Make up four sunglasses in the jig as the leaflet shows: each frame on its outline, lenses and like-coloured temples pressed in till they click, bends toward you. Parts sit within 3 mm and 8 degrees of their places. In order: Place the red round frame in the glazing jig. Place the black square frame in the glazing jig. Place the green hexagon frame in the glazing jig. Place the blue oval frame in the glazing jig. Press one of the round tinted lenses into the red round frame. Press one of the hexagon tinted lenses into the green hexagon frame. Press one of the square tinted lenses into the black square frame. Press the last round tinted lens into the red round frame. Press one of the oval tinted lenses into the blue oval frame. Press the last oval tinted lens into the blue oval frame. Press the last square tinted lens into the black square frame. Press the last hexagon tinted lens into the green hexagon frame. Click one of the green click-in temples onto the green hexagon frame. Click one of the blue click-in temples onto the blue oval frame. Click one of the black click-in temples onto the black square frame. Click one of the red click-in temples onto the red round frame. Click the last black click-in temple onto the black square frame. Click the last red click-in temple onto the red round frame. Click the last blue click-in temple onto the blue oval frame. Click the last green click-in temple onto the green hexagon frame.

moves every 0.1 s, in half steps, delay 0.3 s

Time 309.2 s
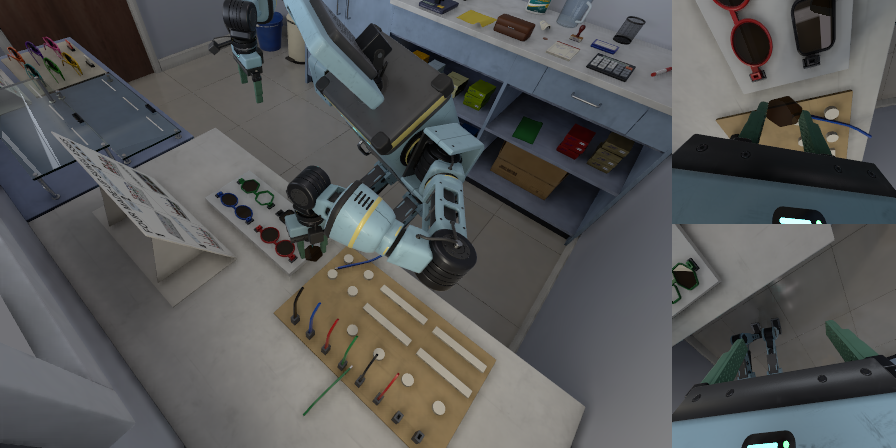C553 R444649491500600500448500586110e466594565 L494681366504599490593500536045e559639336

L436504588500476500500e410490553
L436504588500478500500
L436504588501478502500
L438506587501478502500
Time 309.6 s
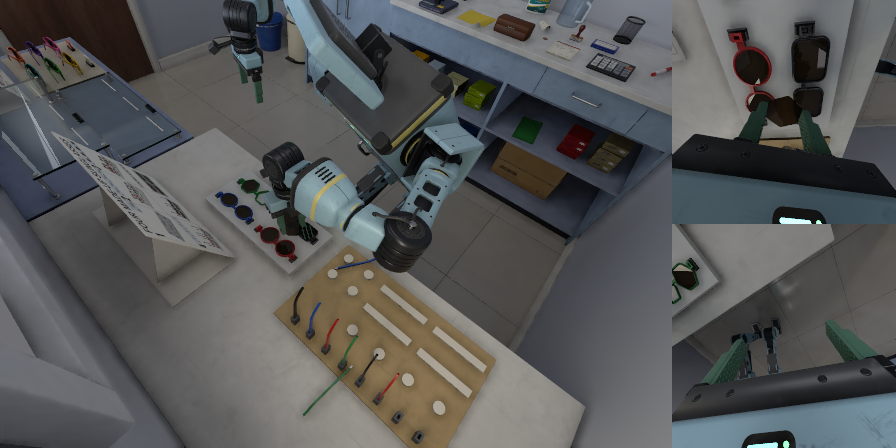C553 R444649491500600500448500586110e466594565 L480682386506599490586500552045e538635345

L441506581501478502500
L447504572498480501500
L463502553498486501500
L476502533501492502500
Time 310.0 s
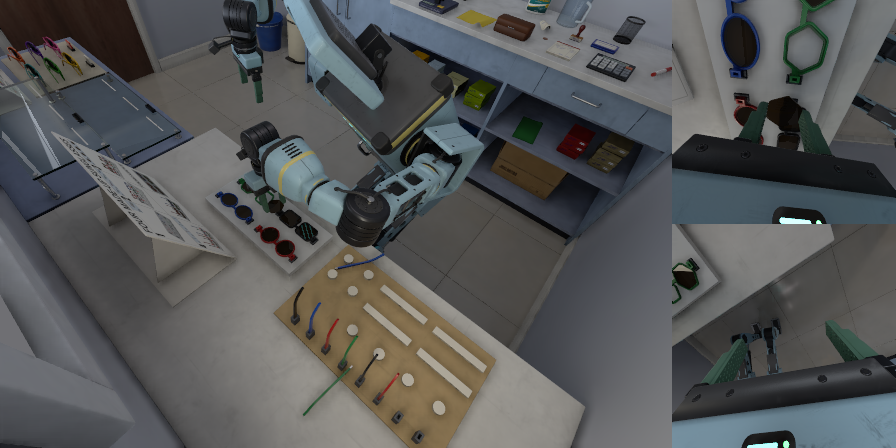C553 R444649491500600500448500586110e466594565 L466683406508599492575500566045e519635359

L490502514
L498500504
hold
hold
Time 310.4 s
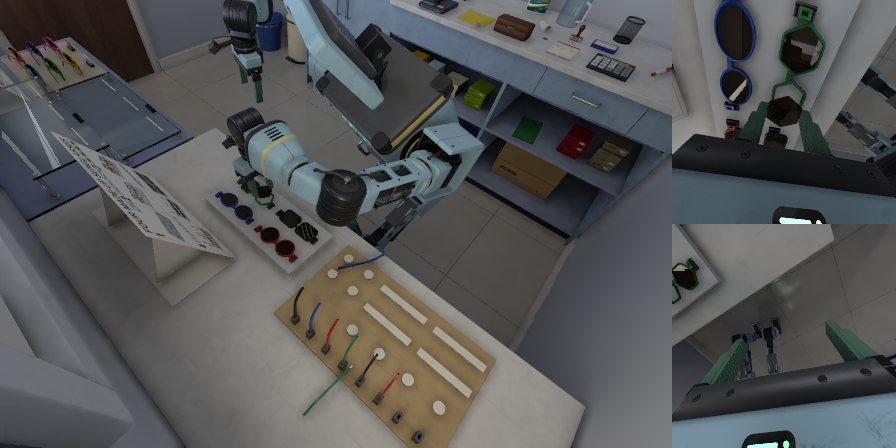C553 R444649491500600500448500586110e466594565 L457684418508599493567500574045e510635371

hold
L501514502500502500500
L504528502
L503530501499502498500
L500522500
